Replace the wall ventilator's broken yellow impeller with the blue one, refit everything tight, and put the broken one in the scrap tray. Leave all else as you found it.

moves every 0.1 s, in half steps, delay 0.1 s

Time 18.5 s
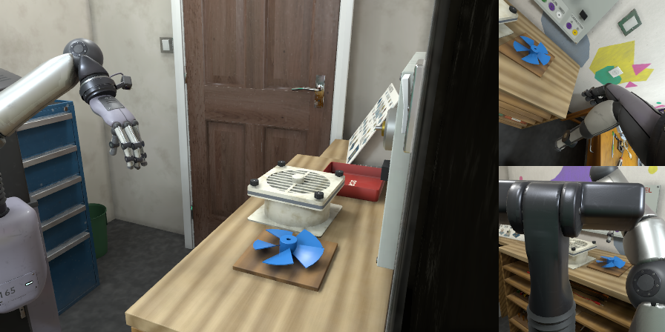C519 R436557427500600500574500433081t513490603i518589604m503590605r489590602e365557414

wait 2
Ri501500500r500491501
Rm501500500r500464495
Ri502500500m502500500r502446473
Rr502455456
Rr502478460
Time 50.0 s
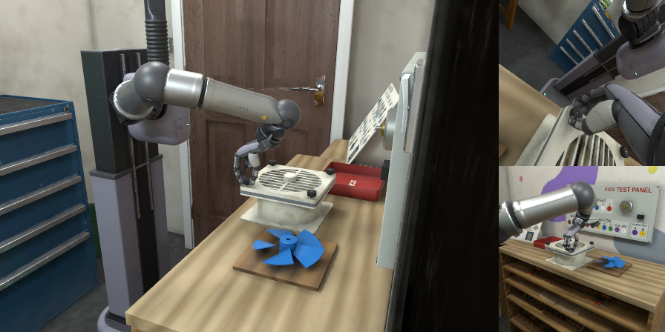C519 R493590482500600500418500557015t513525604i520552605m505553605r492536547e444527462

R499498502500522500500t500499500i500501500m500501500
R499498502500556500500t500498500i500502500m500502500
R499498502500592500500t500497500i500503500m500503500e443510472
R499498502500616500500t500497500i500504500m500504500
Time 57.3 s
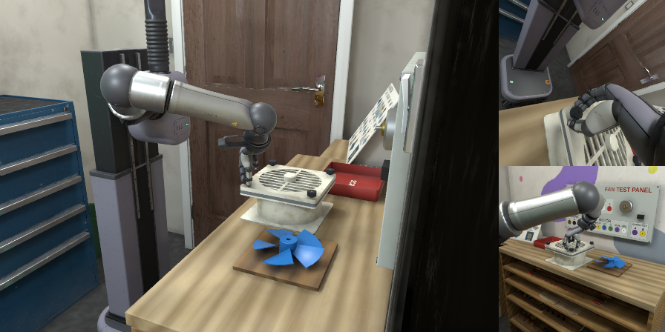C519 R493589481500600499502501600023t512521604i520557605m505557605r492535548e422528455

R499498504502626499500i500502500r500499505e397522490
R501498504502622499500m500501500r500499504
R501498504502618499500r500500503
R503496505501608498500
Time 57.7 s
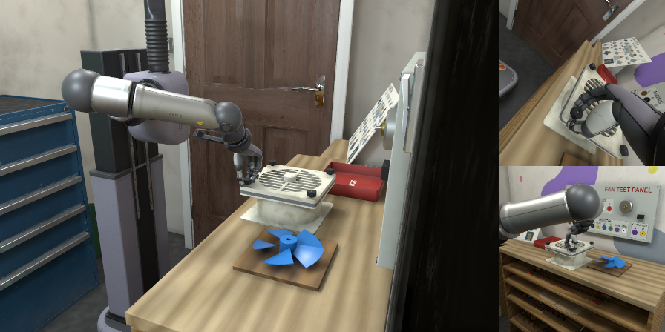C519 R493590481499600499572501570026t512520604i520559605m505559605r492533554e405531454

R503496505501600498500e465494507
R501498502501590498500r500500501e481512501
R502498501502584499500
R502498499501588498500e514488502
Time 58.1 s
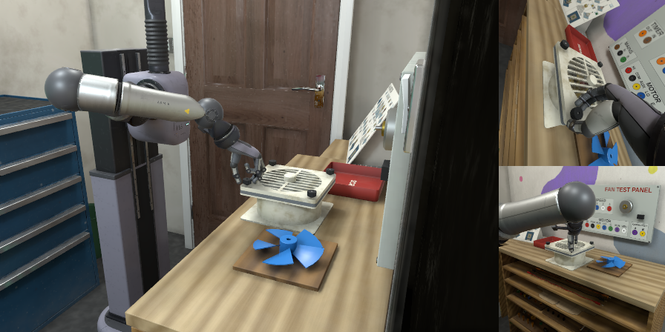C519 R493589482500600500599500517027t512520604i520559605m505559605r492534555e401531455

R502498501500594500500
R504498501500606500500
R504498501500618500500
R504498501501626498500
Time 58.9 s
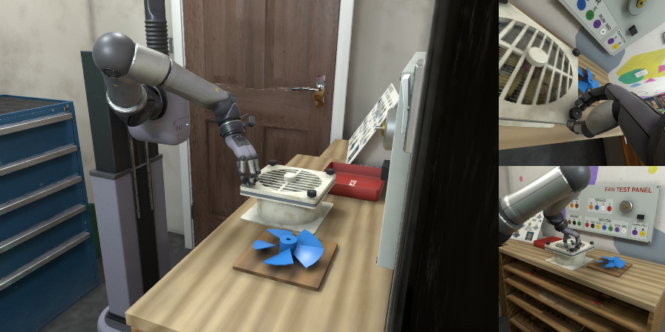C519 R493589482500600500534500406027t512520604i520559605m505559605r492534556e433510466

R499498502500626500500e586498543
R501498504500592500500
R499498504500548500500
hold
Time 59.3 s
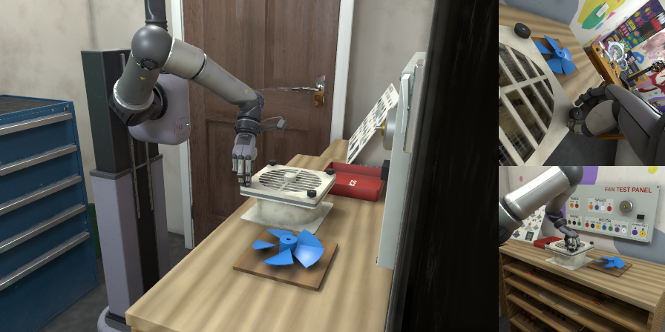C519 R493589482500600500467500405027t512520604i520559605m505559605r492534556e444509472

hold
hold
hold
hold
hold
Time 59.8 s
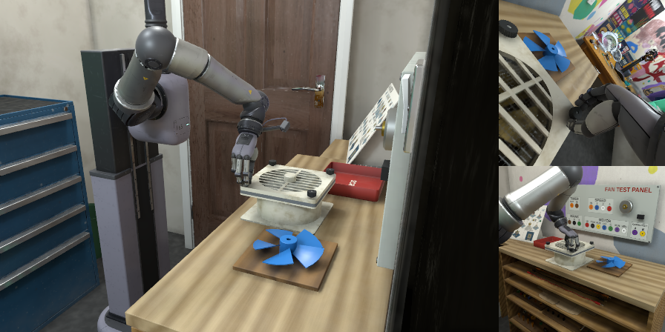C519 R493589482500600500465500406027t512520604i520559605m505559605r492534556e444509472

R500500500
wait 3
Rt500504500i500496500m500495500
hold
R501498502500498500500m500495500
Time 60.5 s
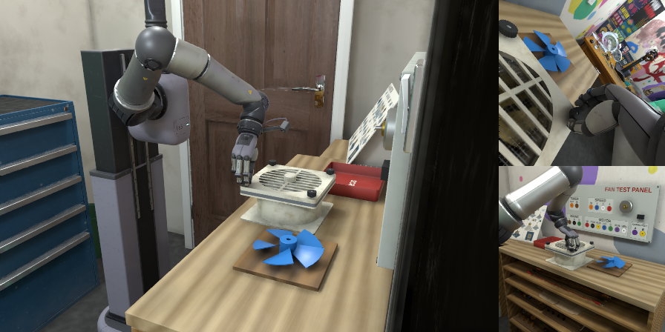C519 R493590482500600500465500406022t512522604i520556605m505556605r492534556e444510472

R501498502500490500500t500499500i500496500m500495500
R499498502500452500500i500496500e473498484
R499498502500412500500i500496500m501500500
R499498502499384498500t501504500i499500500m500499499e418506459
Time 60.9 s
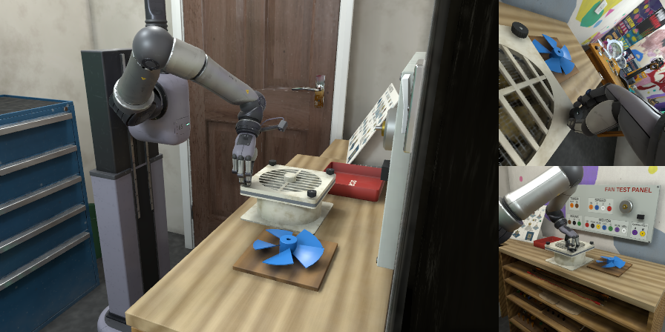C519 R493589481500600501490501401019t512521604i520552605m505552606r492534556e440509470

R499498502499374498500t501508498i499499499m500497498r500500498
R499498504500372500500t501513497i499497498m499494497
R499498504500370500500t500513496i499495498m500494498r500500497e376552447
R499498502498370499500t499512497
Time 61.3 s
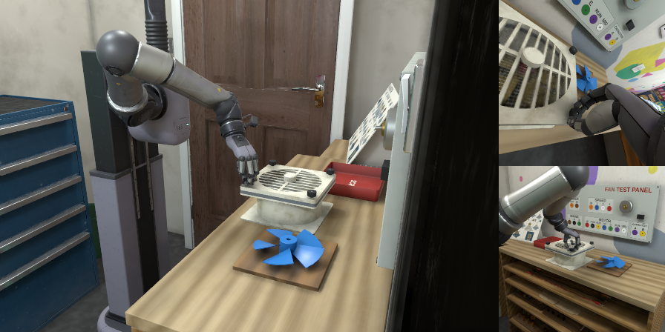C519 R493590482500600501563501423015t514524604i519553604m505552604r492534554e421514461

R499498502498372499500i500494499m500494498r500500498
R499498502498380499500r500500498e406578474
R501498502501392498500t498511497r500500498e433574481
R501498502501406498500e456564486
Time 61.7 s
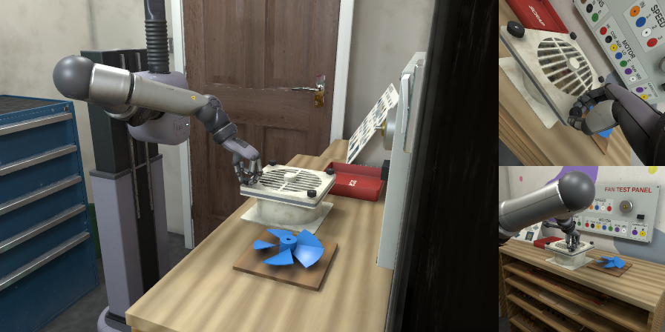C519 R493589482499600500599501487015t514525604i520552605m505552605r492534551e403527455

R499498502499416498500r500500498
R499498502498414499500
R500498500498408499500
R500500500500398500500m500493497r500501498
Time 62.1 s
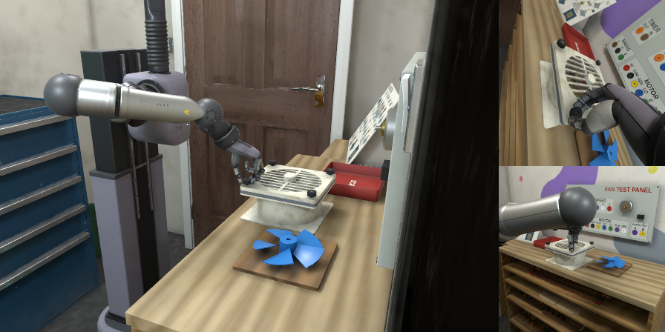C519 R493589482500600500592500540015t513525604i520552605m505552605r492534549e402532454

R500500500500390500500
R499498502500382500500
R499498502500376500500
R499498502500370500500t498510497r500501499
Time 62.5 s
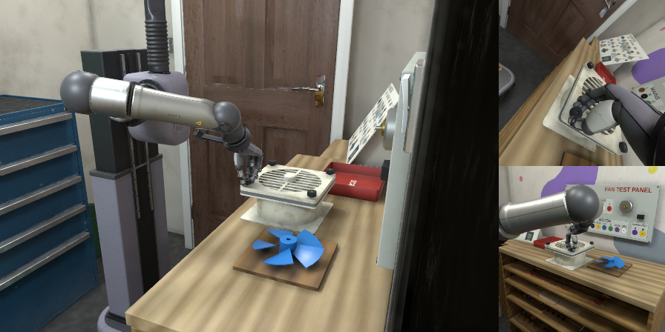C519 R493589481500600500545500589015t513525604i520552605m505552605r492535548e414530454

R499500502500368500500
R499500502500368500500
R501498502500370500500e605498527
R501498502500370500500
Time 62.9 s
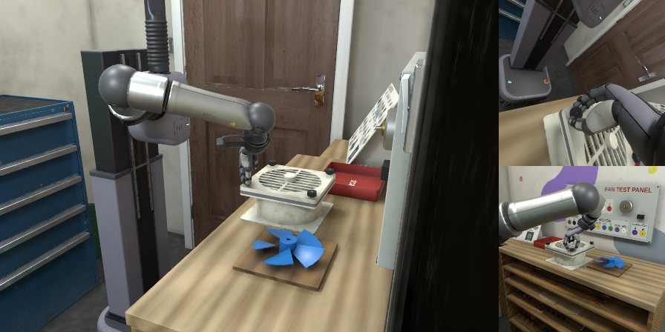C519 R493589481500600500466500594015t512525604i520552605m505552605r492536547e433528457

R501498502500374500500
R499498502500408500500
R499498502500450500500
R499498502
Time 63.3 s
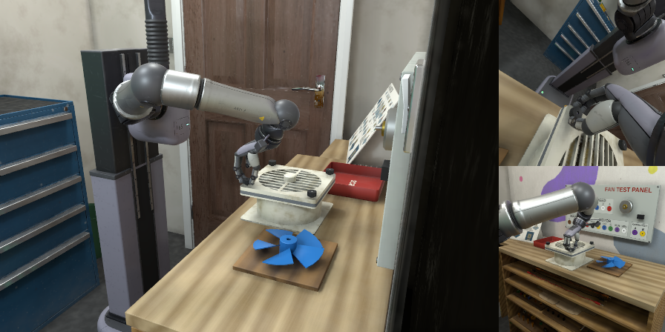C519 R493589481500600501419500558015t512525604i520552605m505552605r492536547e444528462

hold
hold
R501498502498510499500t499509497i499495498m500494497
R499498502498526499500t500504499i499498499m500497499
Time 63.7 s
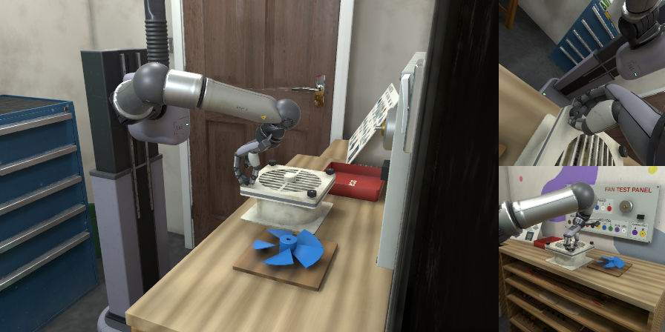C519 R493589481500600500418500558015t512525604i520552605m505552605r492536547e444527462

R499498502500562500500t500499500i500501500m500501500
R499498502500596500500t500498500i500502500m500502500
R501498502500618500500t500497500i500503500m500503500
R499498504500626500500t500496500i500504500m500503500e405510467
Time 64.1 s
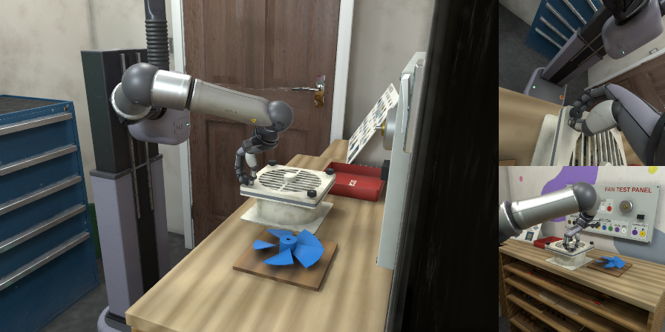C519 R493589481500600499457501590020t512522604i520554605m505555605r492536547e435528458

R499498504500628500500t500498500
R499498502502628501500i500503500m500503500r500499502
R499498502502628501500t501499500i500502500r500499504
R499498502501628498500r500499504
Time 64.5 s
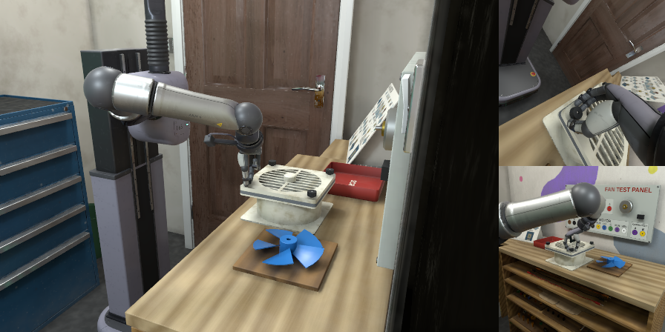C519 R493589481500600499534501594025t512520604i520558605m505558605r492535549e417529454

R501498504501622498500r500499505e409518498
R501498504501616498500r500499505
R503498505502608499500
R503498505502600499500e468506504
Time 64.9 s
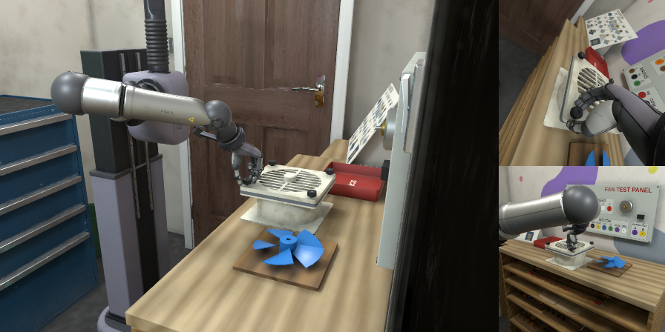C519 R493590481499600499588501547027t513520604i520559605m505559605r492534554e403531454

R503496505502588499500
R502498501501582498500
R502498499500584500500e515474504
R502498501500592500500
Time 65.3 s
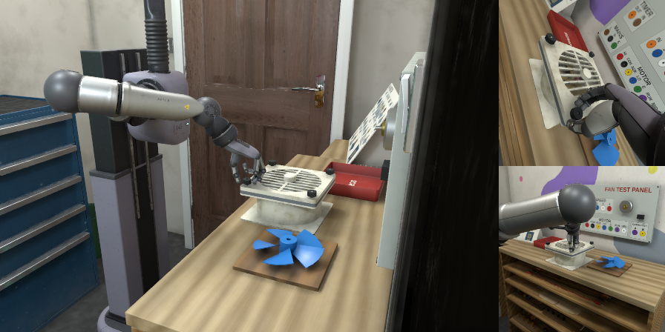C519 R493589482499600500600501496027t513520604i520559605m505559605r492534555e402529455

R501498502500606500500
R502498501499618498500
R504498501499626498500
R503498503499628498500
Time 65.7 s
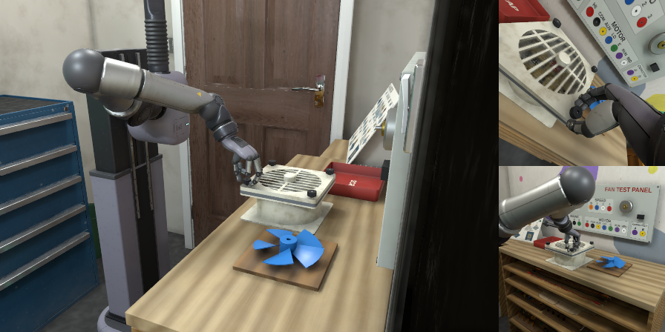C519 R493589481499600500574501433027t513520604i520559605m505559605r492534555e417517459

R503498503501630498500
R501498502501630498500
R499498502500630500500
R499498502500624500500e584496542
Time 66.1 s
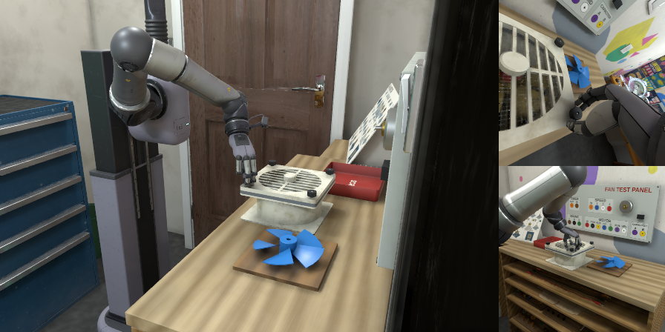C519 R493589481500600501503501400027t513520604i520559605m505559605r492534555e437509468

R501498504498588499500
hold
hold
R498500501500502500500
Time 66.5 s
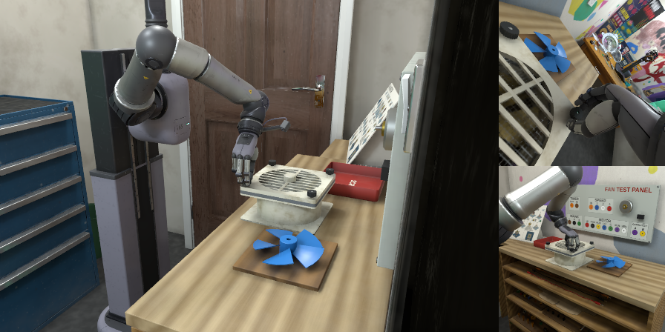C519 R493589482500600500465500406027t513520604i520559605m505559605r492534555e444509472

hold
Rt500502500i499498500m500497500
Rt500504500i499496500m500495500
R499498502500498500500m500495500
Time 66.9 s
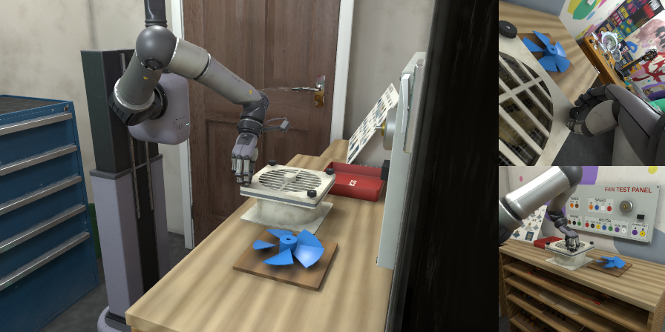C519 R493589482500600500464500407023t513521604i520557605m505557605r492534555e445509472

R499498502500496500500t500503500i500496500m500495500
R499498502500490500500t500503500i500496500m500496500
R501498502500456500500t500501500i500496500m500500499
R501498502500416500500t500503500i500499500m500498499e447500473
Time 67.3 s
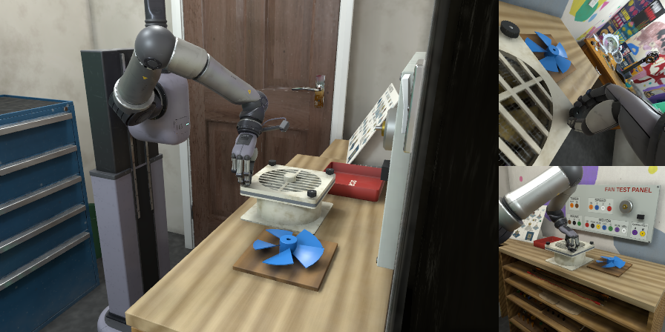C519 R493589481500600500473500404018t513523604i520553605m506553606r492534555e443509471

R499498502500386500500t501508498i500498499m500495498r500500498
R499498502500374500500t501513496i499496498m499492497
R499498502500370500500i499495498r500500497e386532446
R499498504500370500500t500513496i499494499m500493498
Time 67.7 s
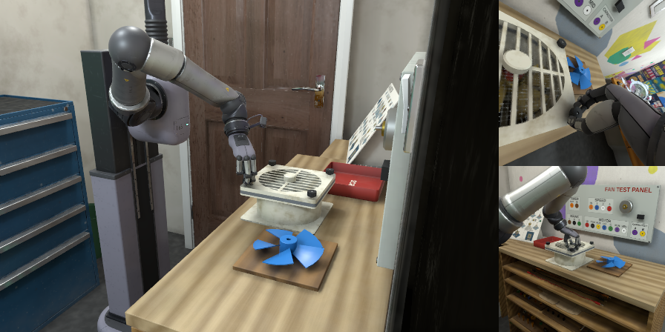C519 R493589481500600501545501411015t514525604i519553605m505552605r492534553e427511464

R499498504498370499500r500500498
R499498504499372498500t499513496i499494498r500500498e380582460
R501498504499380498500r500500498
R501498502501392498500e431582479
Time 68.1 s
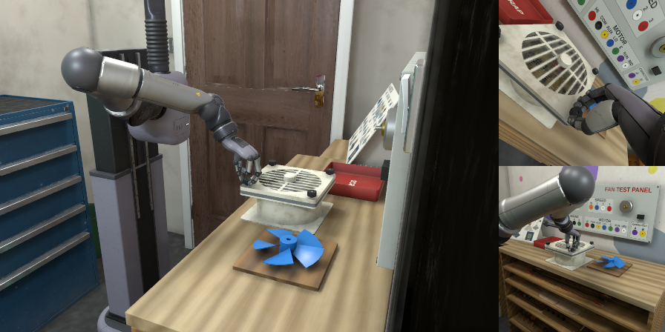C519 R493589481500600500595500469015t514525604i520553605m506553606r492534550e406524456

R501498502498406499500t499512496r500500498
R501498502498418499500e478546490
R501498502498418499500
R499498502500410500500m499492497r500501499
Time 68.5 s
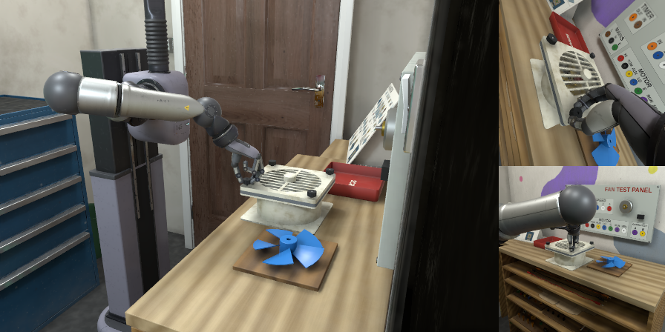C519 R493589482500600500597500523015t513525604i519552605m506552606r492534549e401532454

R499498502500398500500
R499498502500390500500
R499498502500382500500
R501498502501376498500r499501499
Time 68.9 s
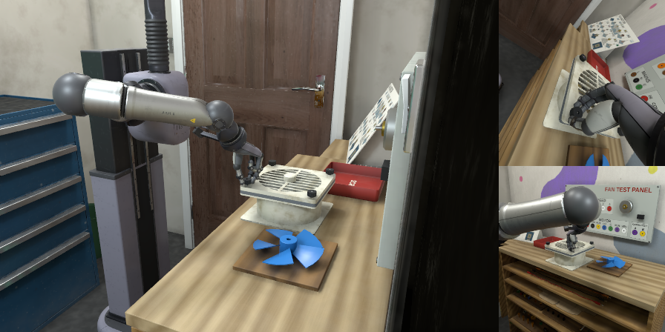C519 R493589481499600500563501578015t513525604i519553605m505552606r492535548e409531453

R501498502501370498500
R501498502500368500500
R501500504500368500500
R501500504500370500500
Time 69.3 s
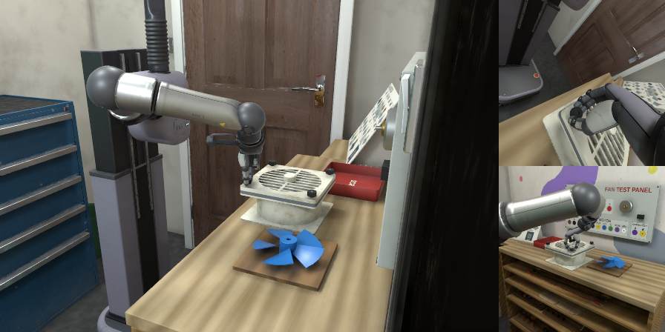C519 R493589481500600499488501599015t513525604i519553605m505552606r491536547e428528456

R499498502500370500500e595500531
R499498502500372500500
R501498502499402502500
R499496502499446502500
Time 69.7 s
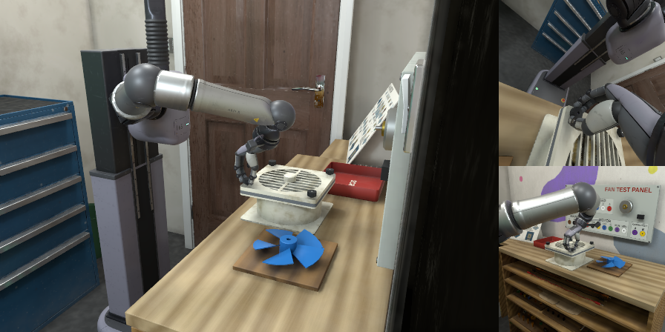C519 R493589481500600500423500564015t513525604i519553605m505552606r491536547e443528461

R499490502498480499500
R499484502
R499478502
R499476502
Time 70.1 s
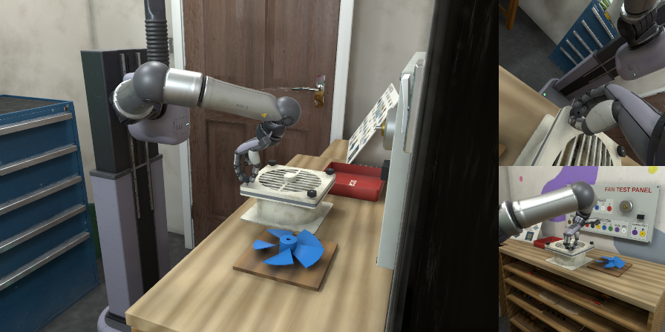C519 R493587481500600500418500557015t513525604i519553605m505552606r491536547e444527462

R499476502t499512497i500495499m500492496r500501500
R499480502
R499486502
R499492504
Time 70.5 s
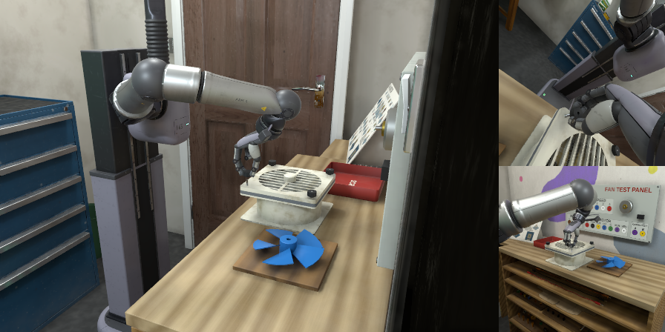C519 R493584481500600500418500557015t512525604i520552605m505552605r491537547e443525462

hold
hold
R499498502
R500498500500502500500
R493496471500528500500
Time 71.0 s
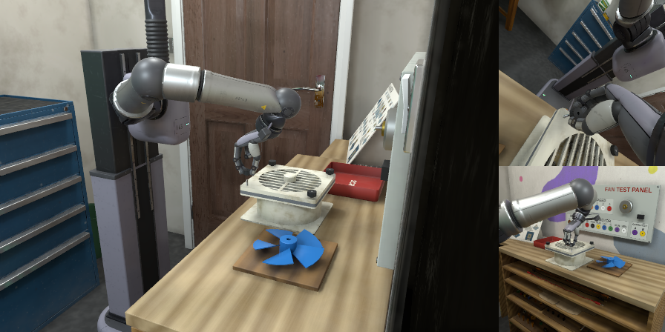C519 R493583482500600500418500557015t512525604i520552605m505552605r491537547e443525462

R482494429500564500500
R474492391500594500500
R469494373500608500500
R468496369500610500500
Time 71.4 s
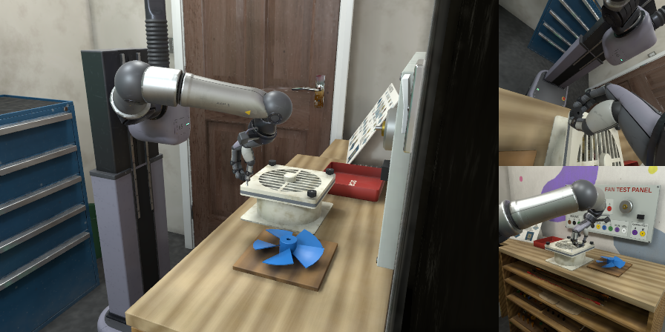C519 R490582465500600500455500589015t512525604i520552605m505552605r491537547e432527457

R468498371500610500500
R469500371500610500500t501513496e424532481
R469502371500610500500
R472514378500610500500
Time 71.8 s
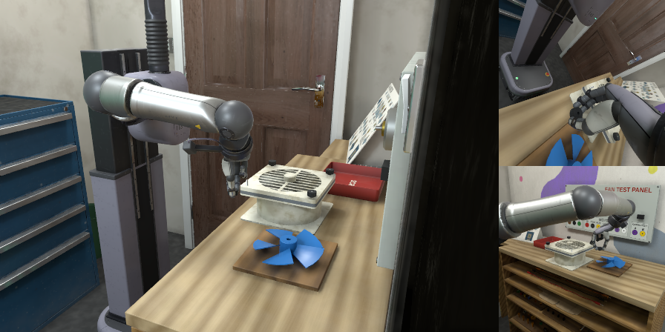C519 R484582441500600501522499598015t512525604i520552605m505552605r491537547e418533453

R473530389498610499500
R478556409498610499500
R482580424498610499500
R486600438500610500500
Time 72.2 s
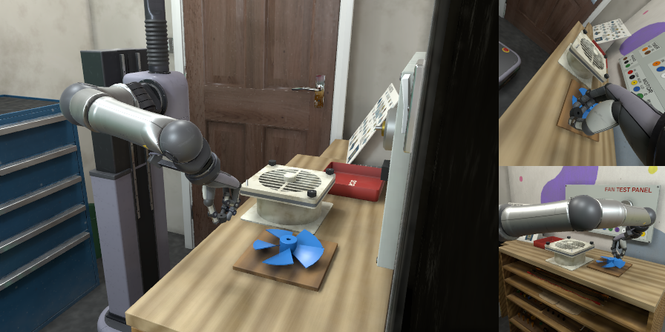C519 R480591423500600500579500561015t512525604i520552605m505552605r491537547e406539452

R489614449500608500500
R493602465498582499500
R498576485498546499500
R501546498
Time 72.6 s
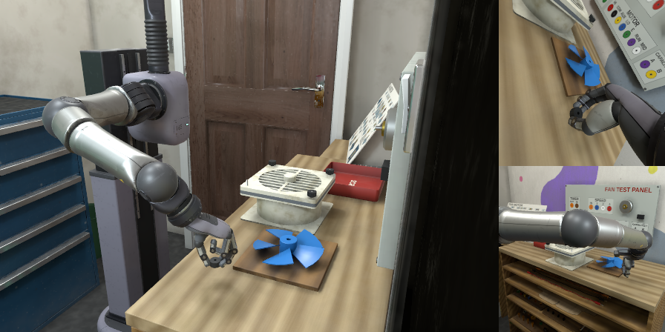C519 R478610415500600500599500512015t512525604i520552605m505552605r491537547e399545453

R501526502
R501514504t502513496i498495498
R499508504
hold
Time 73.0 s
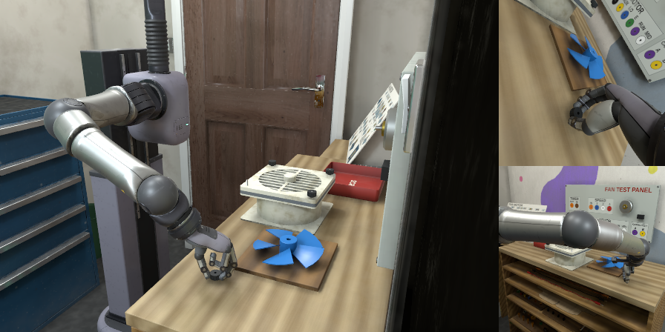C519 R478613415500600500599500511015t512525604i519552605m505552605r491537547e400545453

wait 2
Rt500509497i500497499m500495498
R502498501500502500500t500502500i500499500m500499500
R502494501500500500500t500499500i500501500m500501500
R501488502t500498500i500503500m500502500
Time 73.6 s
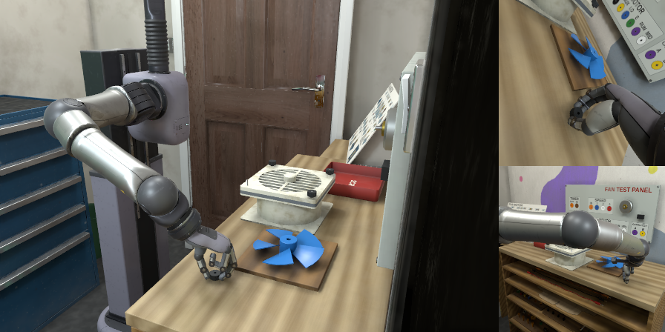C519 R478613415500600500599500511016t513524604i519553605m505552605r491537547e400545453

R499480502t500497500i500504500m500504500
R501470504500502500500t500495500i500506500m500507500r500500501
R506448510500520500500t500495500i500506500m500507500r500499504
R514428516500542500500r501498505
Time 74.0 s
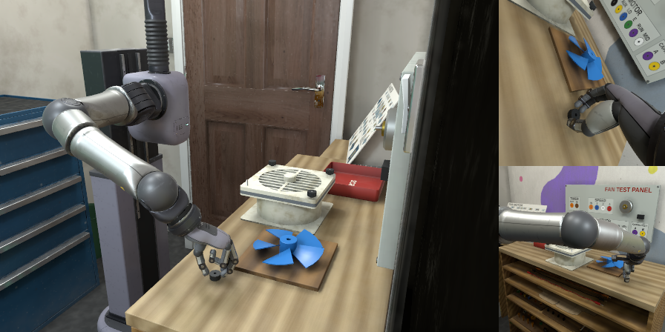C519 R478610415500600500600500510025t513520604i519557605m505558605r491537548e397545453

R523408523500562500500r501498506
R530398527500572500500
R535398531500580500500i501501500m501501500r500499503
R542404535498586499500
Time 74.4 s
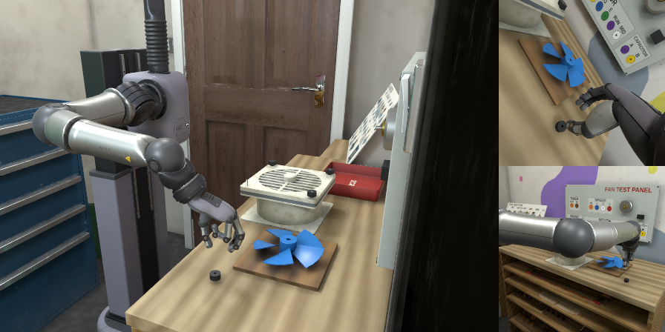C519 R482594420499600501596501473031t512517604i519561605m505561605r492534554e392548454

R552418546499588498500e540446492
R562436555499588498500r500500501e566420493
R573458566501588498500e596402500
R582472573500588500500
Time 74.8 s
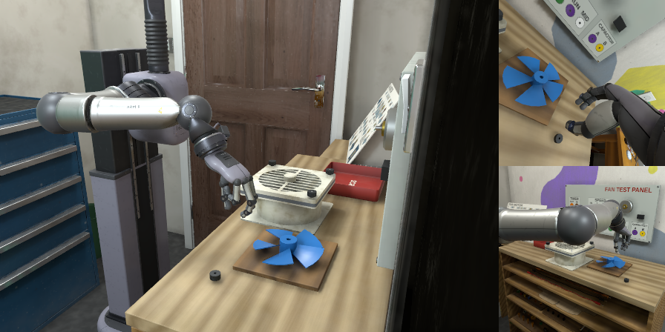C519 R491580428500600500569500428032t512517604i520561605m506562605r492534555e402534453

R588486579500586500500
R592494582501586498500
R593498584499586498500
R594498586499586498500e671474572
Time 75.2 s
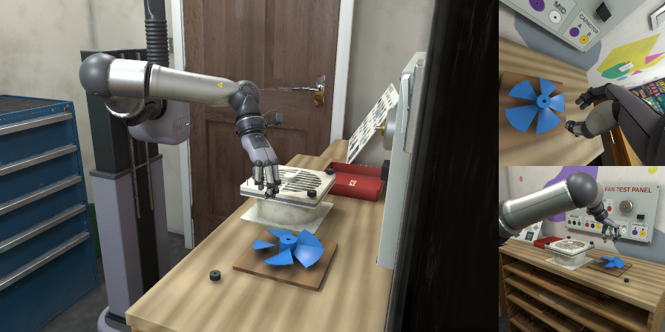C519 R507578441499600500522501403032t512517604i520561605m506562605r492534556e431519460

R594500588498586499500e666500583
R590502585500584500500
R584504579500578500500
R573508572501568498500
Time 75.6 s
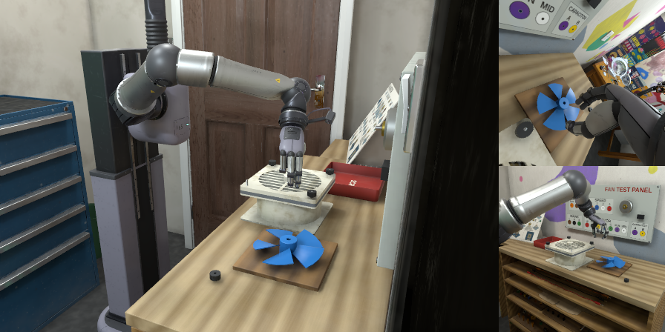C519 R524578455499600500469500405032t512517604i520561605m506562605r492534556e459521476

R548512551499544498500
R522518525
R505516505
R498512499
